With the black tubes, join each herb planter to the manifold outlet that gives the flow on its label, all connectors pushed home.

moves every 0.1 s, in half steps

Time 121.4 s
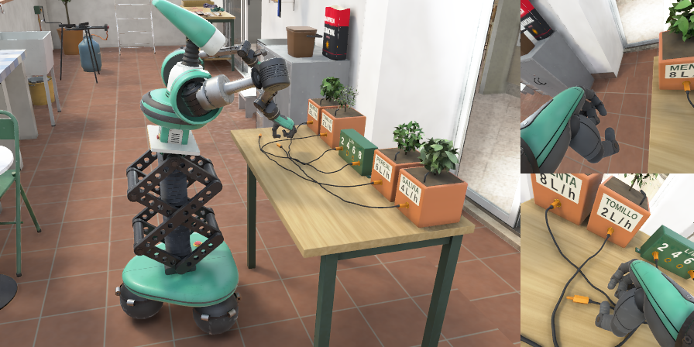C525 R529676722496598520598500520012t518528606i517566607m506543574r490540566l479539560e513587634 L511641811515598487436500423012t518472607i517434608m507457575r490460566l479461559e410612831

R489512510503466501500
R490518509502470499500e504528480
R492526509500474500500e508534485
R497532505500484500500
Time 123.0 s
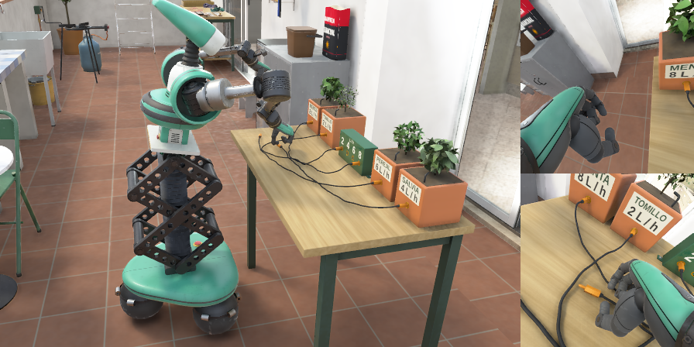C525 R528684724492598519591500541012t518528606i517566607m506543574r490540566l479539560e515596630 L511641811515598487436500423012t518472607i517434608m507457575r490460566l479461559e410611831

R501508504
R502510506500496500500
R502512506502496499500
R502512506502496499500
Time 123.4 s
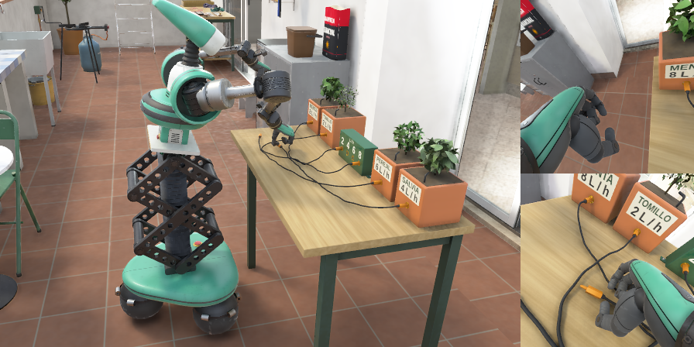C525 R528686725491598519590500543012t518528606i517566607m506543574r490540566l479539560e515597631 L511641811515598487436500423012t518472607i517434608m507457575r490460566l479461559e410611831

R501512504
R501512502
R500512500
R499512498e502518493
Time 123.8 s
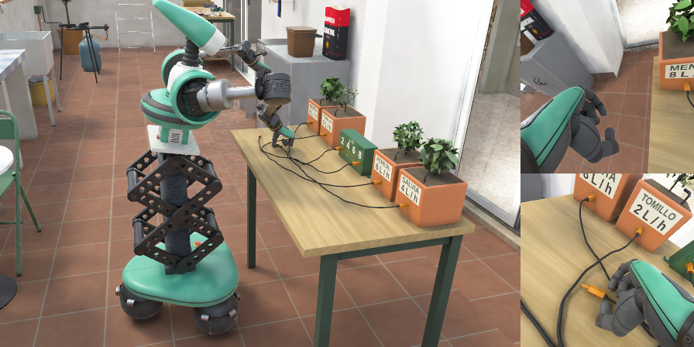C525 R528688726491598519590500544012t518528606i517566607m506543574r490540566l479539560e516599631 L511641811515598487436500423012t518472607i517434608m507457575r490460566l479461559e410611831

R499512498e502524493
R500512500e502524493
R501512502e502516499
R500512500e501514497
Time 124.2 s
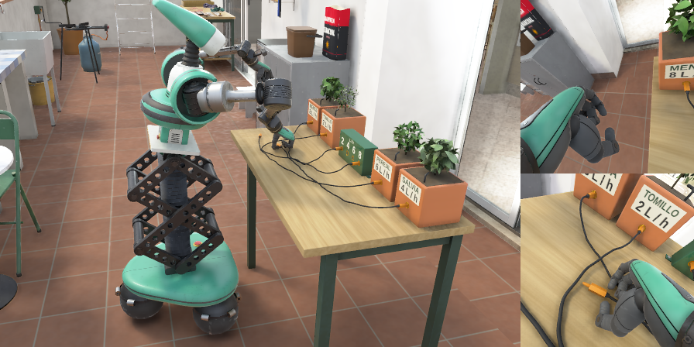C525 R528690726491598519590499544012t518528606i517566607m506543574r490540566l479539560e516603630 L511641811515598487436500423012t518472607i517434608m507457575r490460566l479461559e410611831

R497514499e502508499
R500500500
R500500500i500499501
R500502500
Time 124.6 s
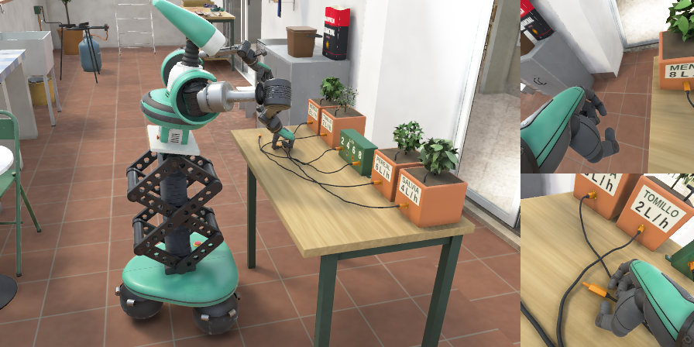C525 R528690726491598519590499544012t518528606i517566608m506543574r490540566l479539560e516603630 L511641811515598487436500423012t518472607i517434608m507457575r490460566l479461559e410612831

hold
hold
hold
Rt500505500i501494500
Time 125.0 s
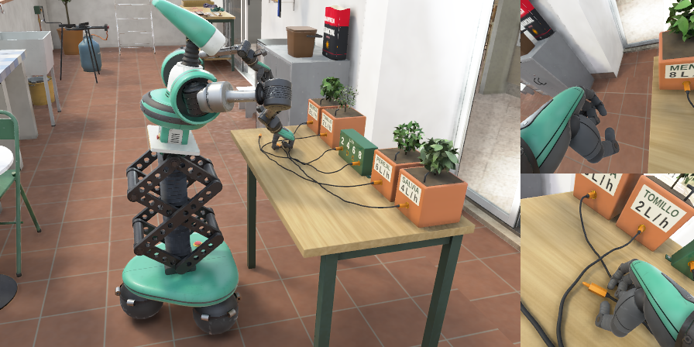C525 R528690726491598519590499544012t518528606i517566608m506543574r490540566l479539560e516603630 L511641811515598487436500423012t518472607i517434608m507457575r490460566l479461559e410612831

L500500500
R497504499
Ri501494499
Rt500501500i501494499
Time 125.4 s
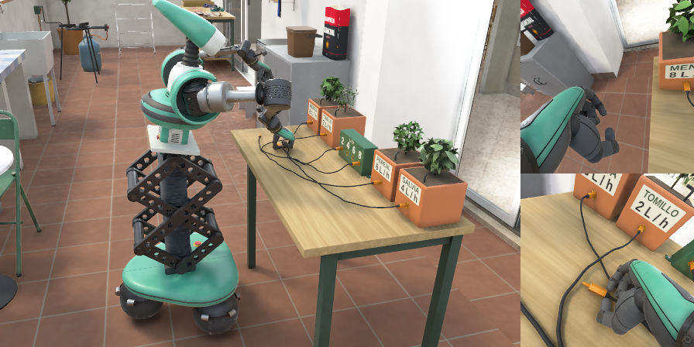C525 R528690726492598520590499544004t518533606i518561608m506543574r490540566l479539560e516603630 L511641811515598487436500423012t518472607i517434608m507457575r490460566l479461559e410612831

Rt500501500
Rt500503500i500494500
Rt500503500
Rt500503500i500494500
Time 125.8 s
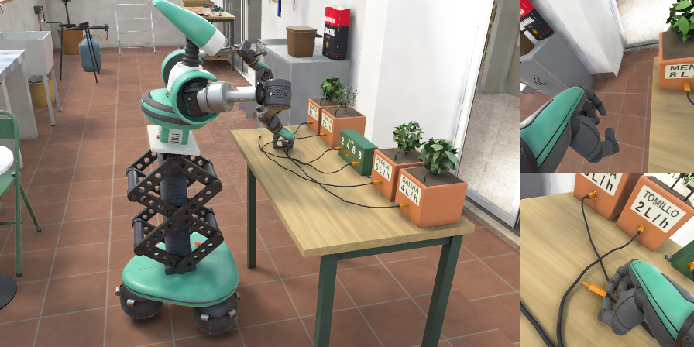C525 R528690726492598520590499544000t518535607i518557609m506543574r490540566l479539560e516603630 L511641811515598487436500423012t518472607i517434608m507457575r490460566l479461559e410612831

Rt500502498i501495497
Rt501512493i503487491m500500498r500500498l500500498
Rt503520487i505480485m500500497r500500497l501500497
Rt503522485i505479484m500500497
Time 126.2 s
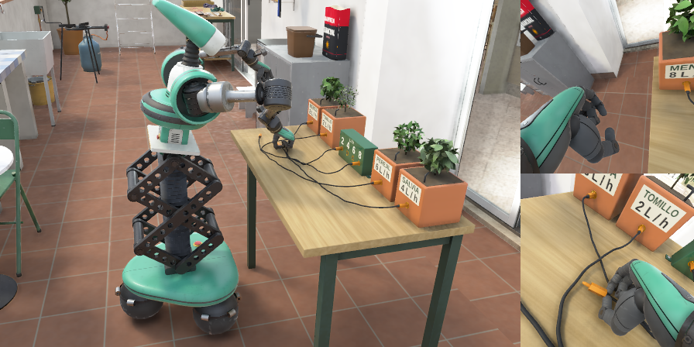C525 R528690726491598520590499544000t518538605i519554607m506543572r490540564l479539557e516603630 L511641811515598487436500423012t518472607i517434608m507457575r490460566l479461559e410612831

Rt503521486i505480485m500500497r500500497l501501497
Rt503520487m500500497r500500497
Rm500500497l500500498
Rt503520487i505480486m500500497r500500497l500500498
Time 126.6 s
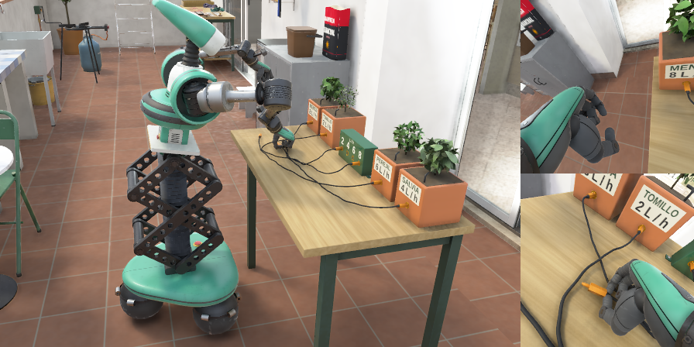C525 R528690726491598520590499544000t518538605i519554607m507544568r490540561l479540555e516603630 L511641811515598487436500423012t518472607i517434608m507457575r490460566l479461559e410612831

hold
Rm500500497r500501497l500501498
hold
hold
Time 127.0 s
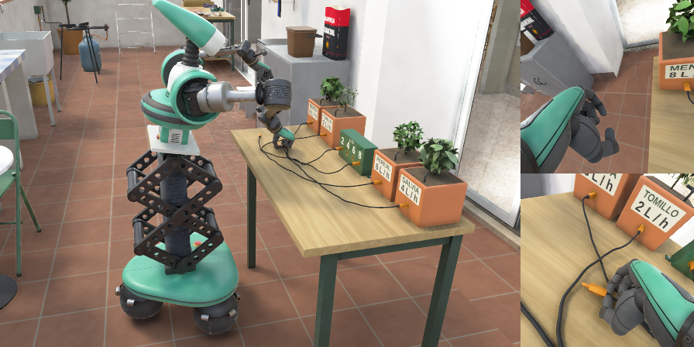C525 R528690726491598520590499544000t517538605i519554607m507544565r490541558l478541552e516603630 L511641811515598487436500423012t518472607i517434608m507457575r490460566l479461559e410612831

R499482498499506503500i505479485m500501498r500501498l500501499
R499458496499514503500
R503442491500524500500t503519487i504480486m500501498l500501499
R507444483500532500500t502516491i503484490m500501498r499501499l500501498
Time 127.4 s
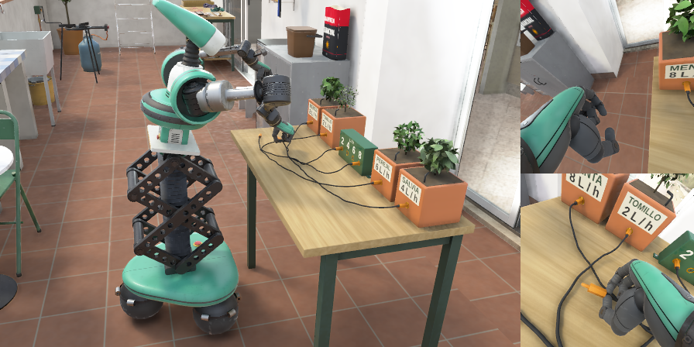C525 R529681724493598520595500532000t517538605i519554607m507545563r490542556l478542551e515600629 L511641811515598487436500423012t518472607i517434608m507457575r490460566l479461559e410612831

R513462475498538501500t502511494i503487493r499501499
R517482469498540501500t502513493i503486491l500500499
R520496464498540501500t503516491i504483489r500501500e498492501
R520498464498540501500t503516491i504484490
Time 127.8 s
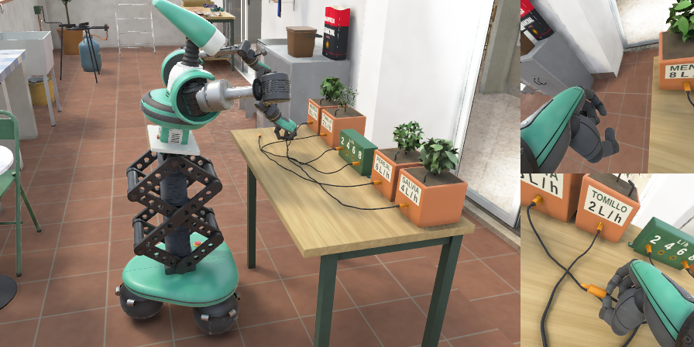C525 R532677718498598521600501504000t517538606i519553608m507545562r490543555l478542550e514597628 L511641811515598487436500423012t518472607i517434608m507457575r490460566l479461559e410612831

R520498464497540499500t502511494i503488493
R518500465499540498500
R517500463500538500500t502511494m500500501l501500501
R519498462498540501500
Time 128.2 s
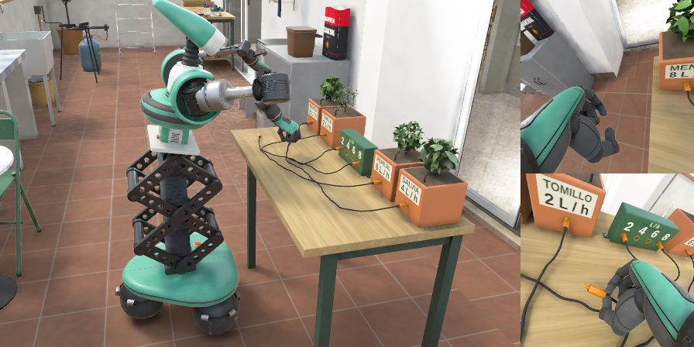C525 R536676710505598521597501475000t517537606i519553608m507545562r490543556l478542550e514597627 L511641811515598487436500423012t518472607i517434608m507457575r490460566l479461559e410611831

R520498464498540501500
R518500465498540501500
R518500465498540501500
R520498464498540501500
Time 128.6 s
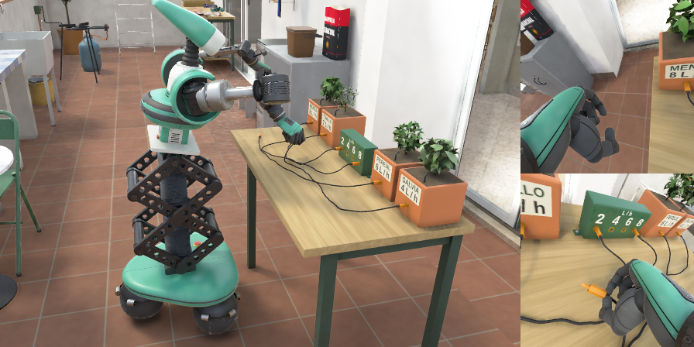C525 R541676702510598518585501448000t517537606i519553608m507545562r490543556l478542551e515598627 L511641811515598487436500423012t518472607i517434608m507457575r490460566l479461559e410611831

R520498464500538500500
R518498465500540500500
R518498465498540501500
R518498465498540501500
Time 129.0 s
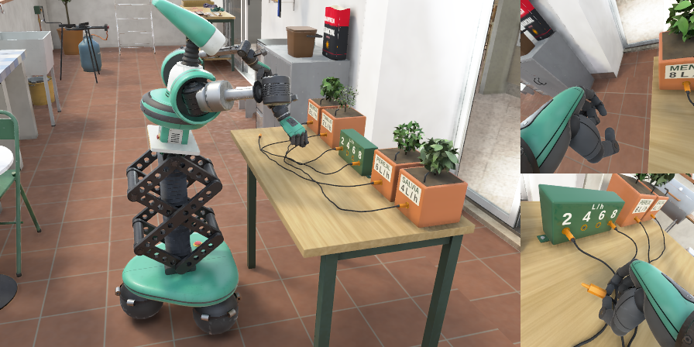C525 R545675695514598514567501426000t517537606i519553608m507545562r490543556l478542551e515599627 L511641811515598487436500423012t518472607i517434608m507457575r490460566l479461559e410611831

R520500464498540501500e501498504
R520500464498540501500
R520498464498538501500
R518496465500538500500
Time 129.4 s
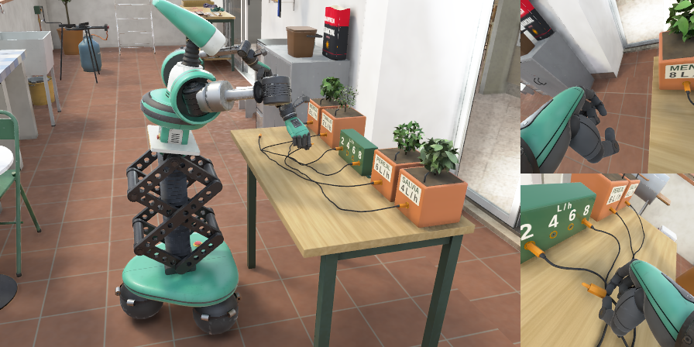C525 R549675687517598509543501410000t517537606i519553608m507545562r490543556l478542551e515599628 L511641811515598487436500423012t518472607i517434608m507457575r490460566l479461559e410612831

R520498464499540498500
R520500466497540499500
R525508468498538501500
R532518475500534500500
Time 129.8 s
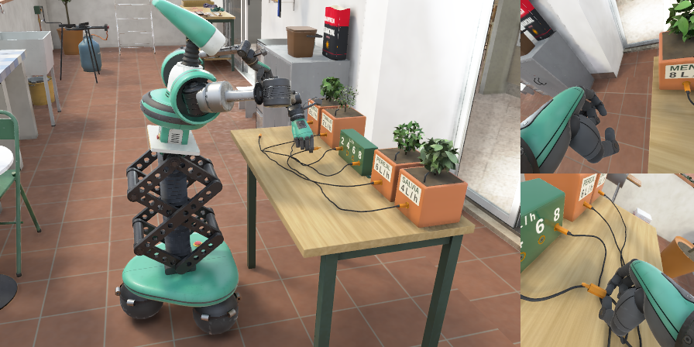C525 R554675680519598503516500401000t517537606i519553608m507545562r490543556l478542551e515601628 L511641811515598487436500423012t518472607i517434608m507457575r490460566l479461559e410612831

R543532490500520500500t502512493i503488492
R550540505t502515492i503485491
R548530512t503517490i504484488
R542512513500500500500t503519488i504482486
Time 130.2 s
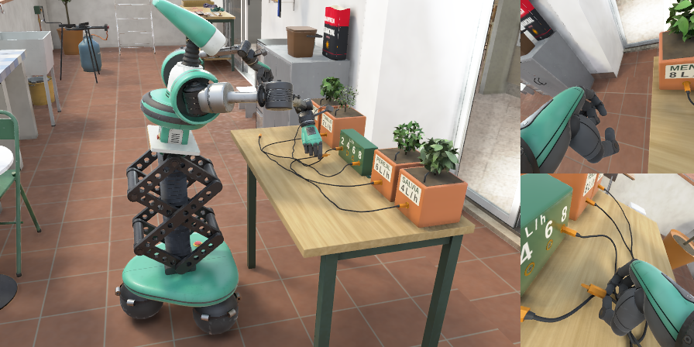C525 R564682680519598502510500400000t517537606i519553608m507545562r490543556l478542551e518605633 L511641811515598487436500423012t518472607i517434608m507457575r490460566l479461559e410612831

R526500508t504521486i505480484
R509500503t504523485i505479483
Rt504521487i505480485
Rt503517490i504483488m500500499r500500499l500500499
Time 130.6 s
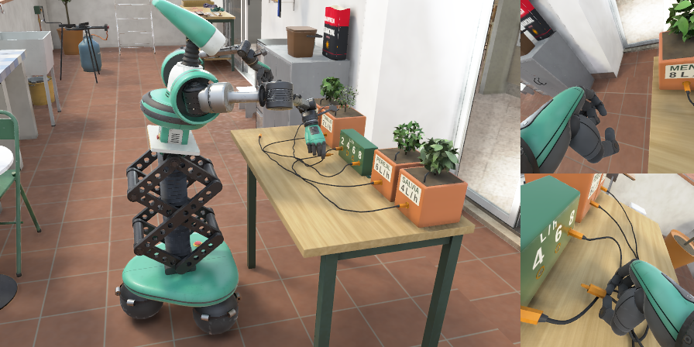C525 R566681681519598502510500400000t517538606i519553608m507545562r490543556l478542551e518606635 L511641811515598487436500423012t518472607i517434608m507457575r490460566l479461559e410612831

R502502499t502512493i503487492
R516500503499496503500t502511494i503489493
R532498506498494507500
R544498511499494509500m500500501l500500501
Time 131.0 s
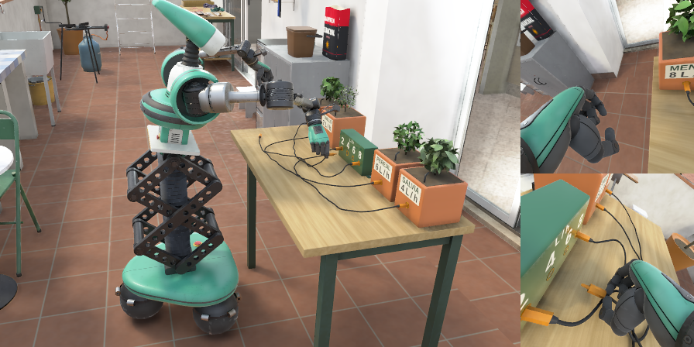C525 R571681682516599502512500401000t517537606i519553608m507545561r490543555l478542550e519606637 L511641811515598487436500423012t518472607i517434608m507457575r490460566l479461559e410612831

R548500512499494509500
R544500511t502512493i503488492r500500501
R537500509t502515492i503486490
R527500506t503517490i504484488
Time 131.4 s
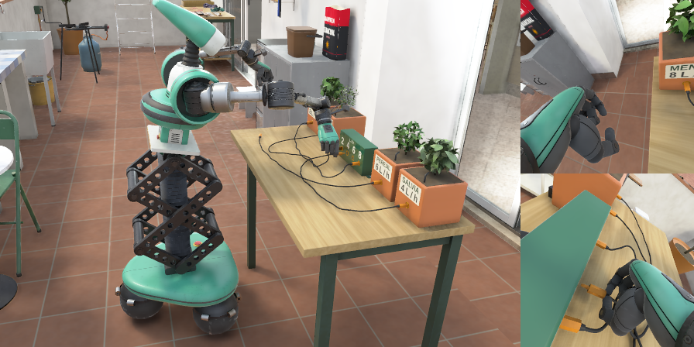C525 R579681684512599501514500401000t517537606i519553608m507545562r490543556l477542551e520608644 L511641811515598487436500423012t518472607i517434608m507457575r490460566l479461559e410612831

R520500504t502513493i503487492r500500499
R514500504t502511494i502489493
R511502503l501500500
hold
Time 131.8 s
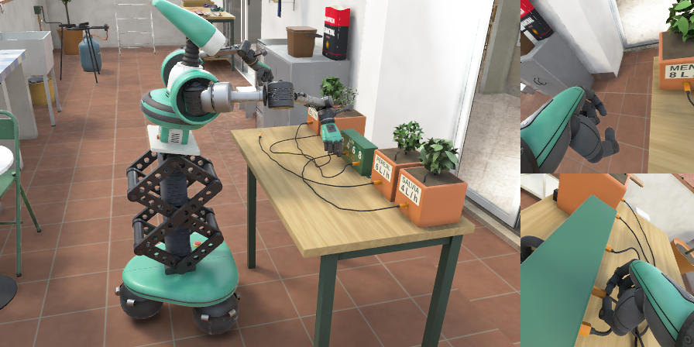C525 R582681685512599501514500401000t517537606i520553608m507545562r490543555l478542551e520609647 L511641811515598487436500423012t518472607i517434608m507457575r490460566l479461559e410612831

hold
Rt502512494i502487492
Rt502511494i502488492
R503500501
R505500503
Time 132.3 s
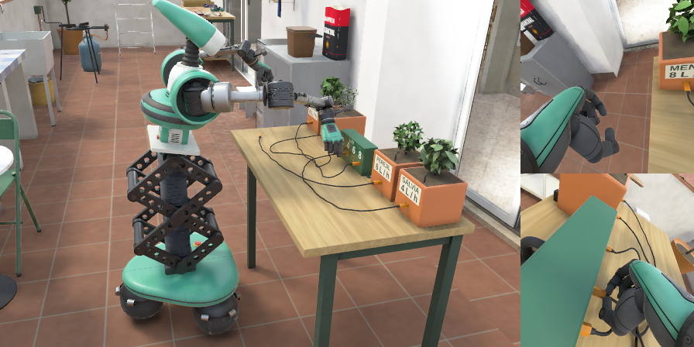C525 R582681685513599502514500401000t517537606i519553608m507545562r490543555l478542550e520609647 L511641811515598487436500423012t518472607i517434608m507457575r490460566l479461559e410612831

R508500504t502513493
R509502503500498500500t502515492i503486490r500500501
R509502503t503517490i504484488
R509500503t503519488i504482486
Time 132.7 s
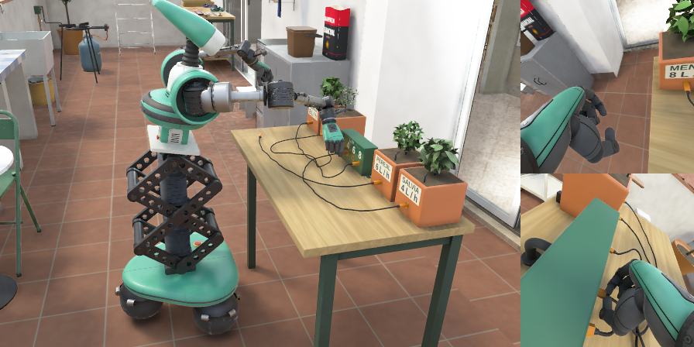C525 R583681685513599501515500401000t517537606i519553608m507545562r490543556l478542551e520609648 L511641811515598487436500423012t518472607i517434608m507457575r490460566l479461559e410612831

R510500505t504521487i505480485
R512502504t504523485i505478483
R512502504t505522485
Rt505522485
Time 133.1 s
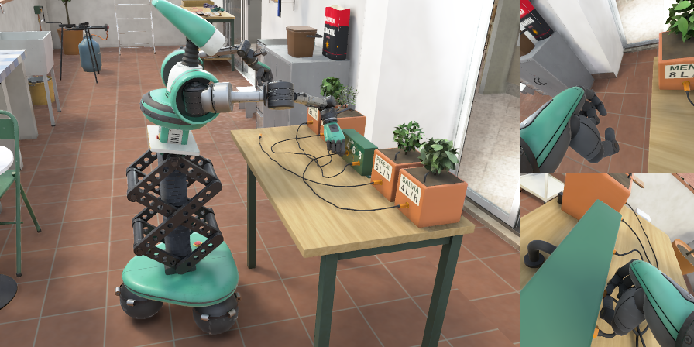C525 R585681685512599501515500401000t516538606i519554609m507545562r490543556l478542551e520609650 L511640811516598487436500423012t518472607i517434608m507457575r490460566l479461559e410612831

Ri505478482
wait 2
R510500505
R513500506
R513500506
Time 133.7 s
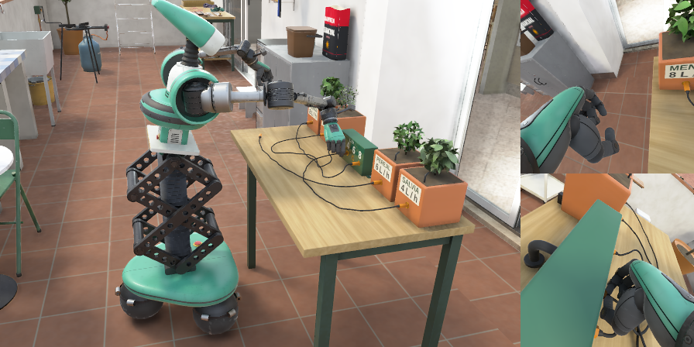C525 R585681685512599501515499401000t515538606i519554609m507545562r490543556l478542551e520610650 L511640811516598487436500423012t518472607i517434608m507457575r490460566l479461559e410612831

hold
R508500504
R501500504
R499500503
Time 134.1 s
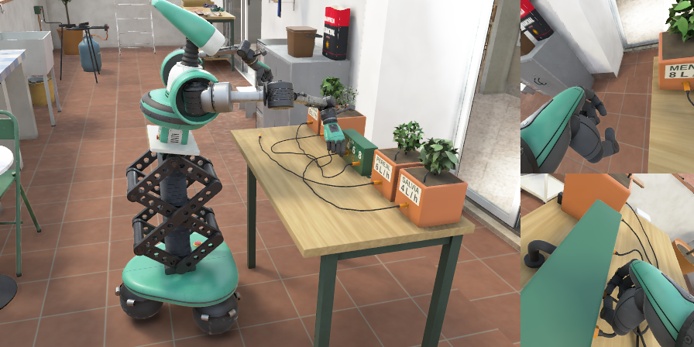C525 R585681685513599501515500401000t516538606i519554609m507545562r490543556l478542551e520609649 L511640811516598487436500423012t518472607i517434608m507457575r490460566l479461559e410612831

R494500502
hold
hold
hold
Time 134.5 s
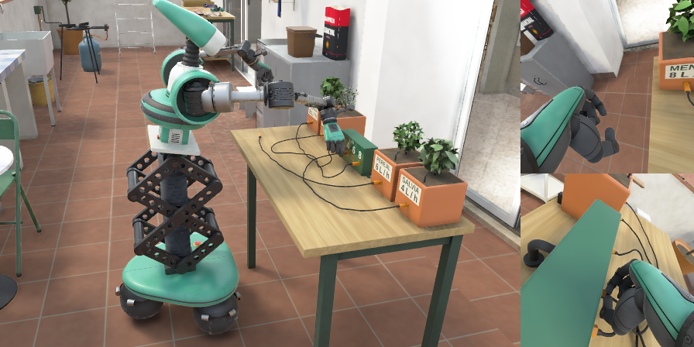C525 R584681685513599502515500401000t516538606i519553608m507545562r490543556l478542551e520609649 L511641811515598487436500423012t518472607i517434608m507457575r490460566l479461559e410612831

Rt504520487i504480485m500499501l500500501
Rt503509494i502492492m500499505r500498504l501498504
Rt501496500i499507498m500499508r500496506l501498506
Rt500490501i498512499m499501508r500498505l501498507
Rt500488502i498512500m499500507
